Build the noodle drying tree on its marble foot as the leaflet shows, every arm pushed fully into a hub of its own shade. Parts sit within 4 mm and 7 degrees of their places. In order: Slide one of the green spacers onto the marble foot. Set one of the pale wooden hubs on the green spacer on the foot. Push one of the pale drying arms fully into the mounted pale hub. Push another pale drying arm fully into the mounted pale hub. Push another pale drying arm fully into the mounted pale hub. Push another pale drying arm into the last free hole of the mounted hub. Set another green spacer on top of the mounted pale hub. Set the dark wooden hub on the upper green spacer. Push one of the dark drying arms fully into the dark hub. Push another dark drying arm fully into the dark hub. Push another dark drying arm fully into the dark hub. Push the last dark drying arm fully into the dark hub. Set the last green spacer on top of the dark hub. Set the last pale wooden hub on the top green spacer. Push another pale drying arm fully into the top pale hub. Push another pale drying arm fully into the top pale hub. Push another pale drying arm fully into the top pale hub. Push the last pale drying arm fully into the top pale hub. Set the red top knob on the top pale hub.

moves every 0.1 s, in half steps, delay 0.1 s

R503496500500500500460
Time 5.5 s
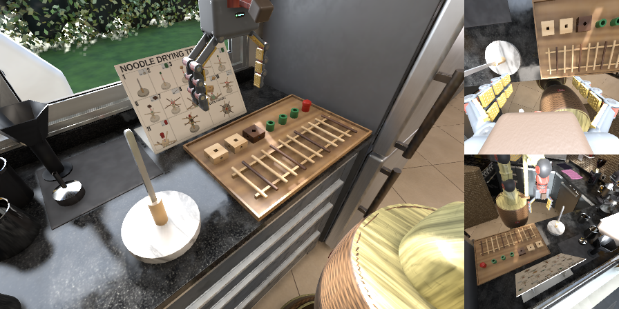C542 R498561359500600500581500559132e578457302

R509504511501498501460
R519514527504496504460
R531530549507494507500
R541542573513492510500
R550556590517488511460
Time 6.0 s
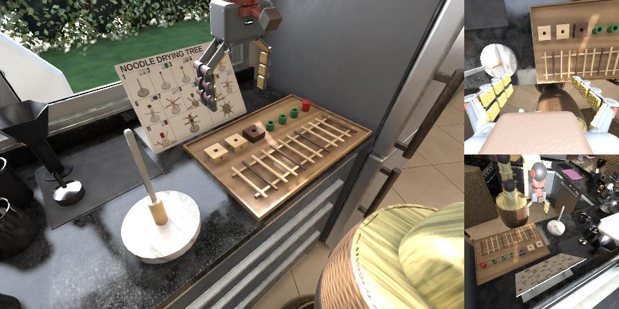C542 R501566366496600503579501561128e579457303

R555560598519486512460
R558564601517486514460
R557562602519488515460
R557564602519488515460
R557562602519486515464
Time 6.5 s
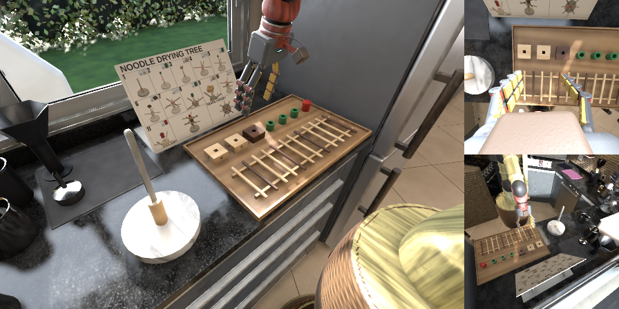C542 R515583393483597516571501570085e579460309

R558562604519486515500
R558564604517488517500
R557564602517488517500
R557562599516488515500
R547560584514490514500
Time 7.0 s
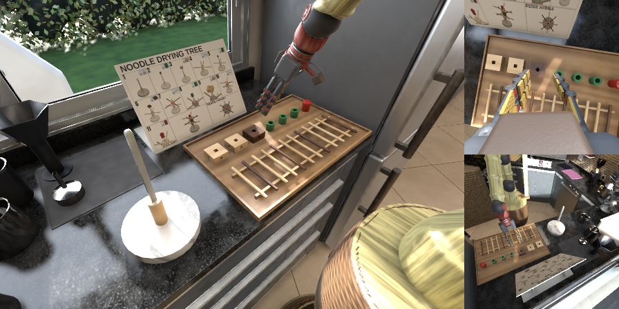C542 R529600420466591525562501579054e579467327

R535558562512492511500
R520552534
R509544514506498503500
R501528501
R500510497
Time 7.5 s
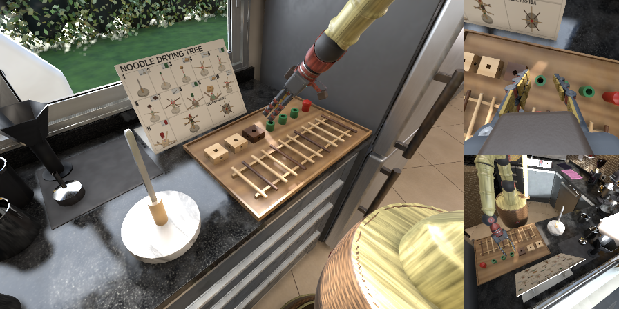C542 R535615432459587528558500582054e581479341

hold
hold
hold
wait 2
R500494497
hold
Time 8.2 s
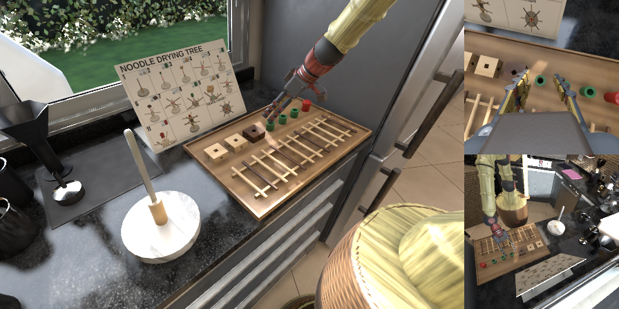C542 R535615432459586529558500582054e581480341

hold
hold
R500514494
R500530494
R499538496
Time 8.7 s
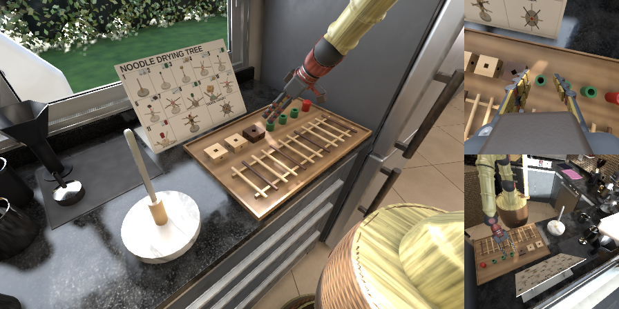C542 R535617432459586529558500582054e581480341

R499536499
R500530497
R501522496
hold
hold
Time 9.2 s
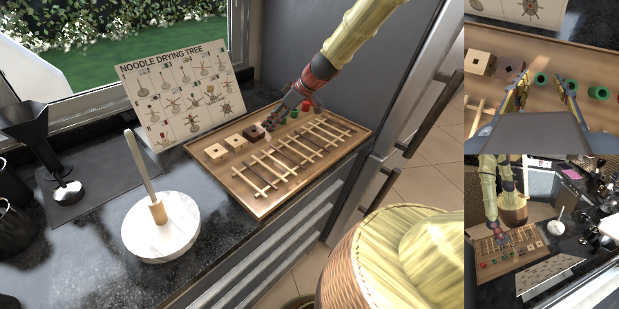C542 R535626432459586529558500582054e580486345

R501496499
R501498499500500500466
hold
hold
hold
hold
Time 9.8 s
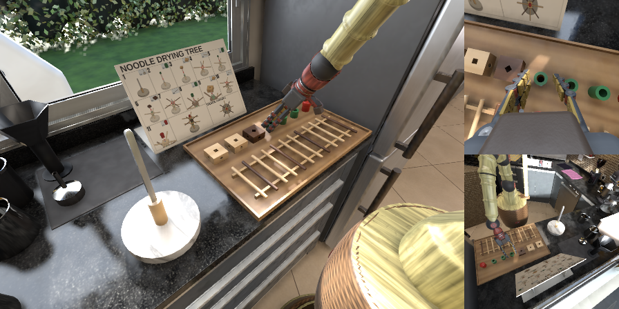C542 R535626432459586529558500582051e580487345

hold
hold
hold
hold
hold
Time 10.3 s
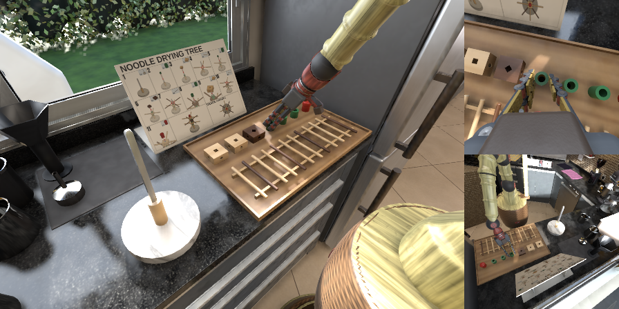C542 R535626432459586529558500582030e580487345

hold
hold
R500474497
R499448496
R496418493500498500500
R488406483499494499500
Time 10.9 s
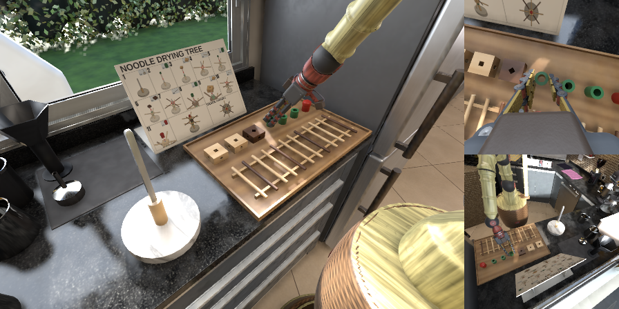C542 R534619431459586529558500582030e581484343

R471406461499482499500
R451418439500472500500
R436428419499464501500
R425434408499458501500
R423436404499456501500
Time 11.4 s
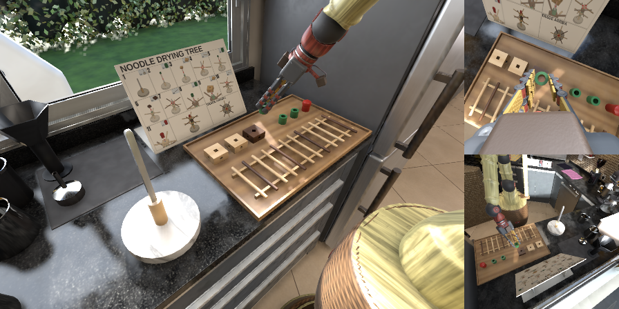C542 R523598417454586520539499592030e581472329

R423436404497456500500
R423434404497456500500
R423436404499456501500
R423436404499456501500
R425436402499454501500
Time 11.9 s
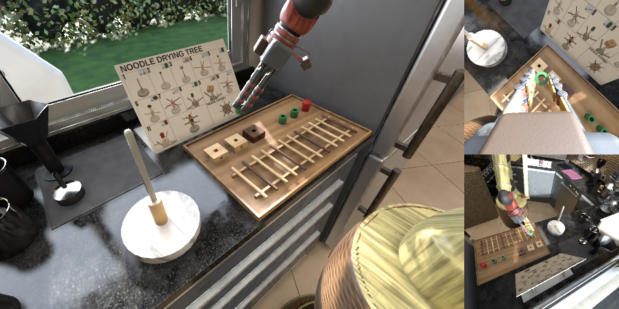C542 R503582393450587501501499600030e581466315

R426434404499454501500
R425434405499456501500
R425434405499456501500
R426436404499456501500
R426434404497456503500
